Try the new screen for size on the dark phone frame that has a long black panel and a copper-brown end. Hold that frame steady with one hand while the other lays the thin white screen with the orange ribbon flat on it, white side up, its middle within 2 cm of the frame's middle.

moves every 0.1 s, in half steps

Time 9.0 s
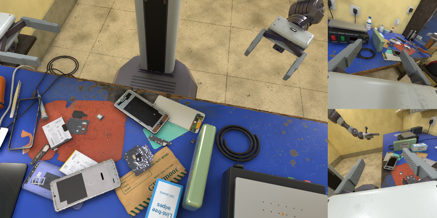C561 R429597350598507484484495401104e368536409 L563608345437507423423493563104e602545439

R501498502500500500486 L499498503500500500477
R506504500501502502500 L492502496504494501500
R516510499503504508500 L482506489511484503500
R532520496506508513500 L468512479522472503500
R542528492508512516500 L456518475532462506500
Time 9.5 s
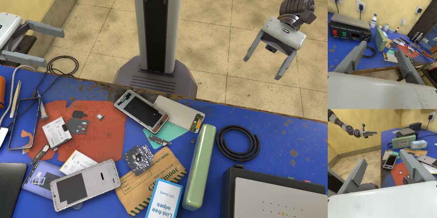C561 R434600348597513481481497402090e367535408 L559610342447514417416486552081e600546442

R548534492508514518500 L450520470538454506500
R550536492509516520500 L448524471540452506500
R550538492509516520500 L449524473538452506500
R550540492511514520500 L449528475538452506500
R550540492511514520500 L448530477540452506500
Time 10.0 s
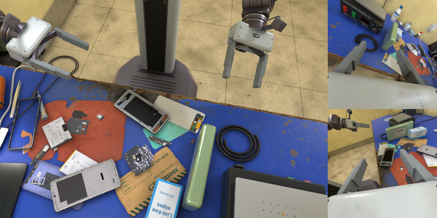C561 R446609346591530471469501405090e367534407 L547616335481540411405471508081e588555448

R546538491509514522500 L449530479540452506500
R546540493509514522500 L451530478538452506500
R546542493509514520500 L449532481539452508500
R544544494509516520500 L448536484540452508500
R544544492509516520500 L449538485540452508500
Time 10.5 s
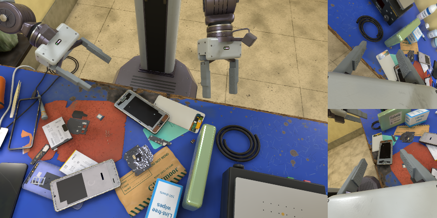C561 R457620344580547463458502410090e372537403 L534624330511567427413471461081e558572443

R540546493511516522500 L448542488540452508500e345538402
R540548495511514520500 L446544491540452506500e374520374
R539550496509514520500 L449546492540452506500e397502355
R536552494509514520500 L453546492540452506500e401486354
R530550496509514520500 L461546496538454506500e409474366
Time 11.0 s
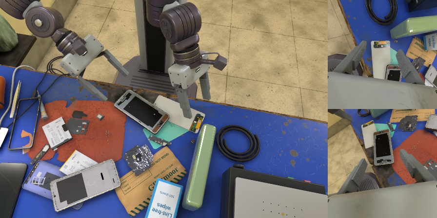C561 R466632341567562459447502415090e380543398 L521635327528587460438485423081e529576415

R525546498508512518500 L464544499535458505500e431468382
R516538499507510515500 L477538501528466503500e460470406
R513528500506508511500 L486528503522476501500e477476432
R509516501503506508500 L495518504513486502500e489486460
hold
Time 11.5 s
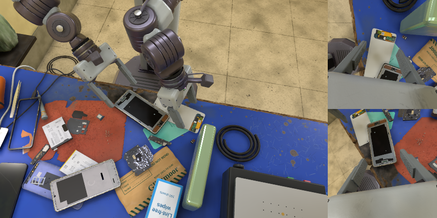C561 R469640341557570458441500419090e388547396 L516643327533593484456500410081e518570396

R501500502
hold
L501498502500500500500
hold
hold
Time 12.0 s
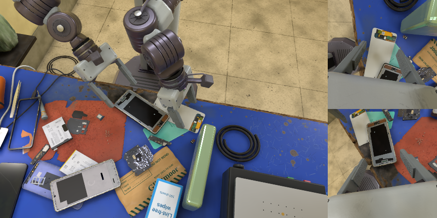C561 R469640341557571458441500420090e388547396 L516643327532593484457500410081e518570395

hold
hold
R503498503 L503498503
L504496505
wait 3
L501500502
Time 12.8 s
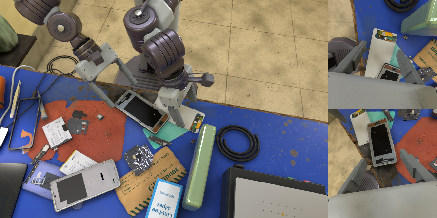C561 R469640341557570458441500420090e388547396 L516642327532593484457500410081e519570395

R503502501 L500502500
R504504499500498500500 L500506500e503498497
R506508498 L501508502500498500500e508500497
R504508499 L501508502e508500497
R504510501 L501508502
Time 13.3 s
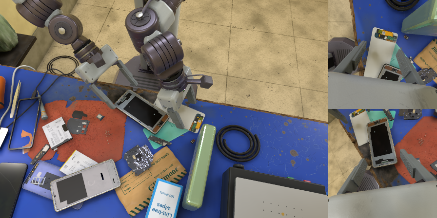C561 R470641341557570458441500419090e390548395 L516644327533593485457500410081e520570395

R500508500 L501508502
R501508502 L501508504
R501508502 L501508504
R503510501 L501508502
R503508501 L501508502
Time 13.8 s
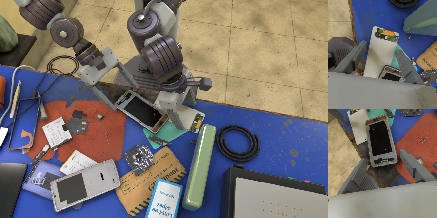C561 R470644341557571458441500419090e391549396 L516646327533593485457500410081e519570396

R503506501 L503506501
L503506501
L501504502
L501498502
hold
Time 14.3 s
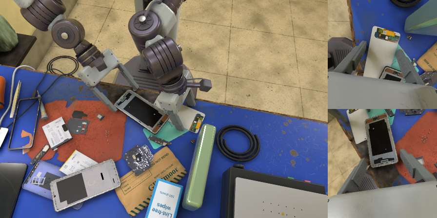C561 R470645341557570458441500419090e392550396 L516648327533593484457500410081e519570396

hold
hold
hold
hold
R501502502500500500480 L503500501
R501504502 L503504501500500500483
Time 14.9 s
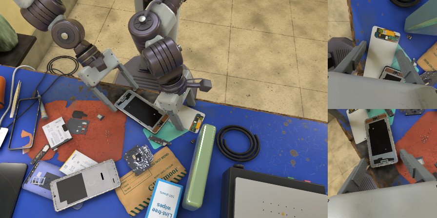C561 R470645340557570458441500419088e392550396 L516647327532593485457500410081e519570396

hold
hold
hold
hold
hold
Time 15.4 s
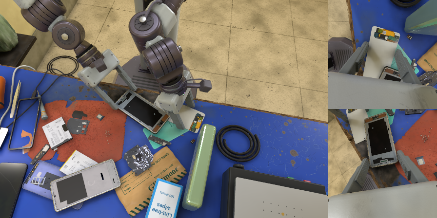C561 R470646341558570458441500419075e392550396 L516648327532593484457500410070e519570396

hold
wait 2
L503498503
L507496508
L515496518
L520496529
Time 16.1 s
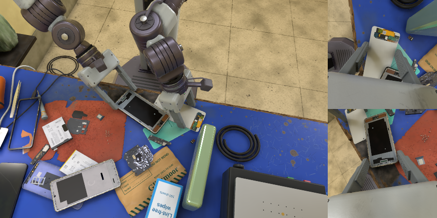C561 R470645341558570458441500419075e392550396 L517648328533593485457500410070e520571397

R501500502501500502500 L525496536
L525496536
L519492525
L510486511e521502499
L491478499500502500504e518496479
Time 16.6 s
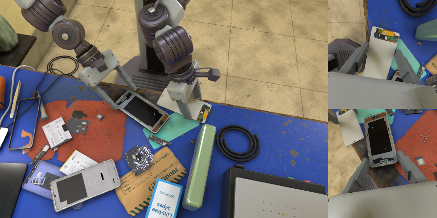C561 R470646341557571459441500419075e392550396 L522646335532593485457500410071e526573402

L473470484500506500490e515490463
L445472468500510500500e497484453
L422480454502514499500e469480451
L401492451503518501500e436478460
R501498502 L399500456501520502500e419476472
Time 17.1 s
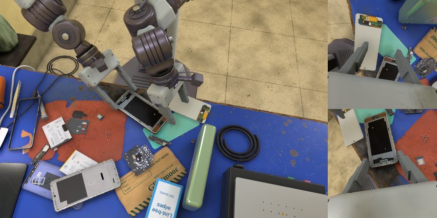C561 R470646341557571459441500419075e392550396 L508642326532593483449501414071e523569392

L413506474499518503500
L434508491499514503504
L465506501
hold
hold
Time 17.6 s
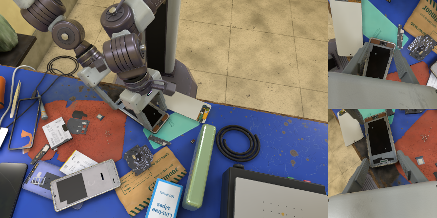C561 R470646341557571459441500419075e392550396 L494643323529593480441501419064e512566391

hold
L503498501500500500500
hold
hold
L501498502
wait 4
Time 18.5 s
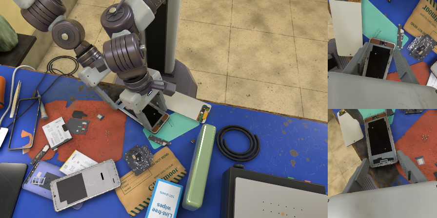C561 R470646341557571459441500419075e392550396 L494643323529594480441501419064e512566391

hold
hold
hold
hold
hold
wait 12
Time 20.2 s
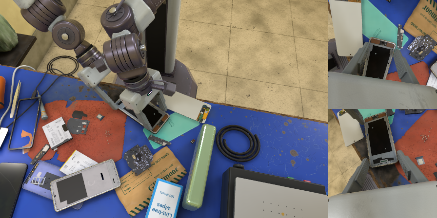C561 R470646341557571459441500419075e392550396 L494643323529594480441501419064e512566391

hold
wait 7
L523498513500496500515
L550496523498490501500
L582498536498484501500
L596498542496482501500
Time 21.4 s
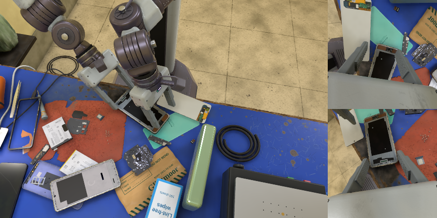C561 R470646341557571459441500419075e392550396 L501643326530593481446500416077e519569394

L599500543496482501500
L587498540498484501500
L567498530498486501500
L547498522499490498500
L525500513
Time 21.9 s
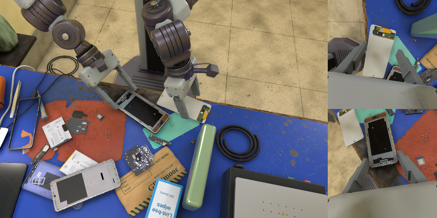C561 R470646341557571459441500419075e392550396 L519643334531593482456497410079e535573400

L510498505500498500500
hold
hold
hold
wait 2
L501502502
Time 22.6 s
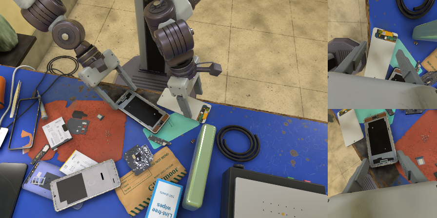C561 R470646341557571459441500419075e392550396 L522643335531593483458498409079e536573400

L501506502
L501510502
L501508502
L501508502497500499500
L501508502
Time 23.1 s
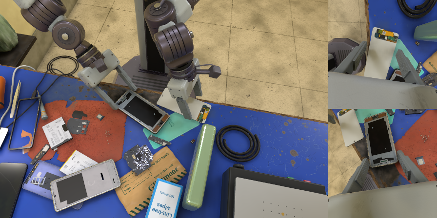C561 R470646341557571459441500419075e392550396 L522645335532593483458497409079e534574402

L501510502
L501508502
L501508502
L501506502
L501504502
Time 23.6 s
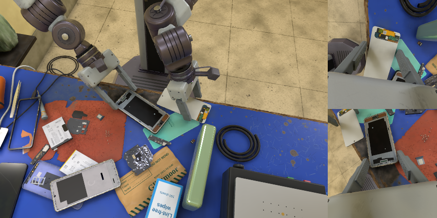C561 R470646341557571459441500419075e392550396 L522648335532593482458497409079e533574403

L501504502
L501506502
L501498502
hold
hold
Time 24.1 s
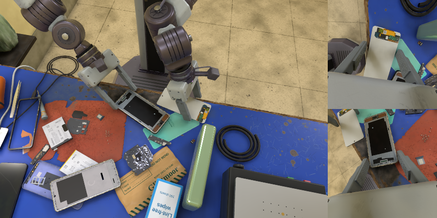C561 R470646341557571459441500419075e392550396 L522648335532593482458497409079e533574404

hold
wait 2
L503500501
L503504501500500500485
hold
hold
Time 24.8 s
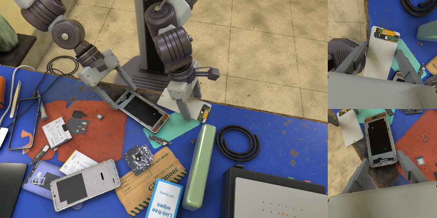C561 R470645341557571459441500419075e392550396 L522648335532593482458497409075e533574404

hold
hold
hold
hold
hold
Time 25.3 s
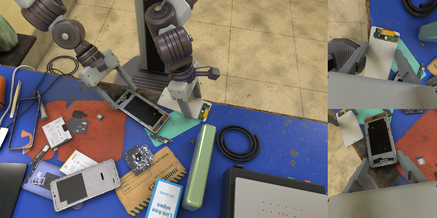C561 R470645341557571459441500419075e393550396 L522648336532593483458497409070e533574404

L499498496
L499496496
L499490496
L496484495
L492478494
L482472489500504500500
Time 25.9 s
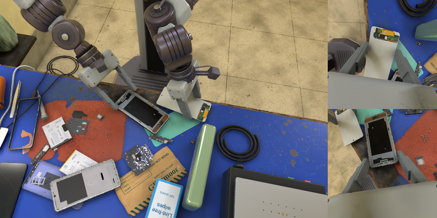C561 R470646340557571459441500419075e392550396 L521646334532593482458497409070e534574402

L463472477502510499500
L442478465502514499500
L427484457502516499500
L423490460502516499500
L423498465503518501500
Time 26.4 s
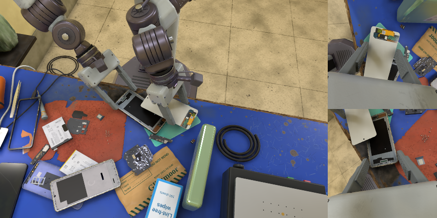C561 R470646341557571459441500419075e392550396 L510642327531593480449499414070e525570393

L425504470501518502500
L436508485501516502500
L453508497500512500500
L474506504
hold
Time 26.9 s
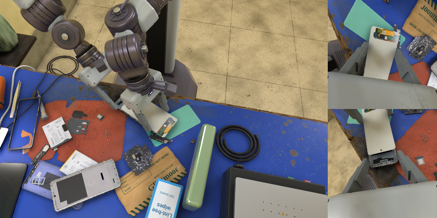C561 R470646341557571459441500419075e392550396 L494644322529593478439500421070e514567391

hold
hold
hold
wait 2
L501498504
L497498505
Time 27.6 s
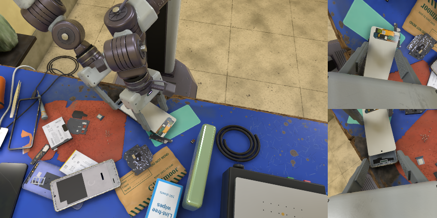C561 R470646341557571459441500419075e392550396 L493644323528593478439500421070e514567391

L494498508
L491498511
L491498511
L493500511
L493500511
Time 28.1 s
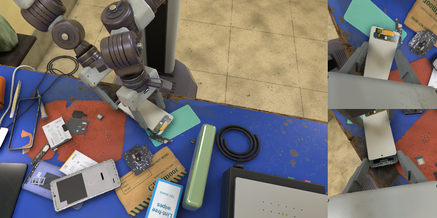C561 R470646341557571459441500419075e392550396 L491644325528593478439500421070e513567392

L493500511
L492500509
L492500509
L493502511
L495504510
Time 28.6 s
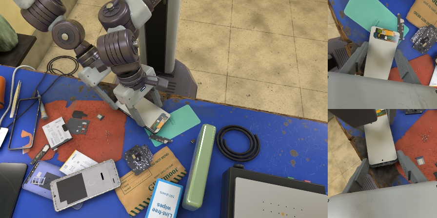C561 R470646341557571459441500419075e392550396 L489645327528593478439500421070e512567393

L496504508
L499504504503500501500
hold
L503504501
Le503500497
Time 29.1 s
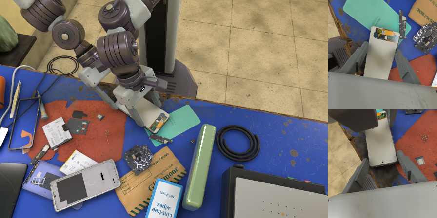C561 R470645341557571459441500419075e392550396 L489646327528594479439500421070e511567393

L503504501
L503498501e496498499
hold
hold
hold
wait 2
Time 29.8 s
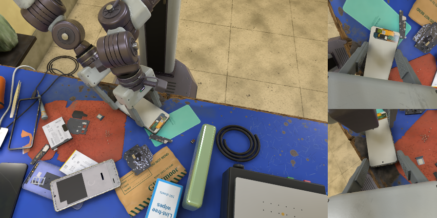C561 R470645341557571459441500419075e392550396 L489646327528594479439500421070e511567393

L501496502500500500511
L501494502
L503488501
L506480500500502500526
L515466501
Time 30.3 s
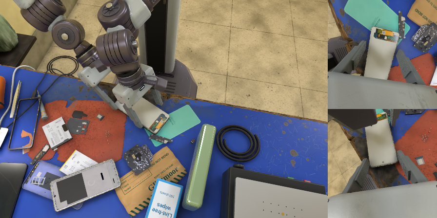C561 R470645341557571459441500419075e392550396 L489644327528594479439500421086e512567393

L522452503497500499500
L530444509
L535442516
L539444523e593488450
R501498502500500500513 L542448530503500501500e604482451
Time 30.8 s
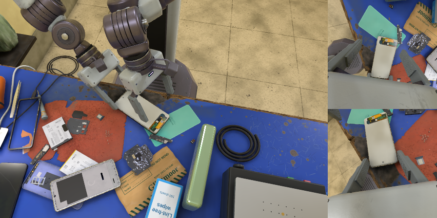C561 R470645341557571459441500419075e392550396 L494633329528593477438499421104e528567385

L546456535e599480461
R497494505500500500521 L544460536e583480472
R491480509 L537466534e567482480
R480462515500500500529 L531472530
R466440526 L525478525
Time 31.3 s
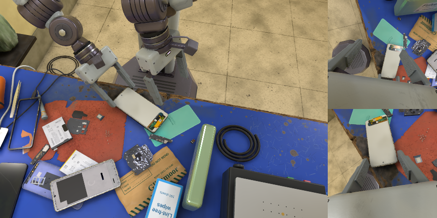C561 R469643342557571459441500419076e388548396 L504624336528594478438500421104e548562378

R456426534 L521484518
R454428534 L513490513e516498505
R461440528 L509494508e509504509
R477464518 Le503506509
L503498503
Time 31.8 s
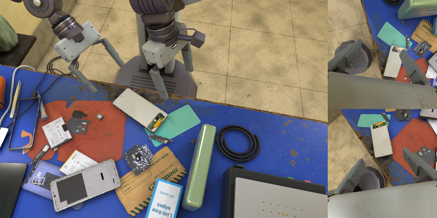C561 R459628349557571458441500419104e373538401 L508621339528594478438500421104e554561378

hold
hold
hold
hold
hold
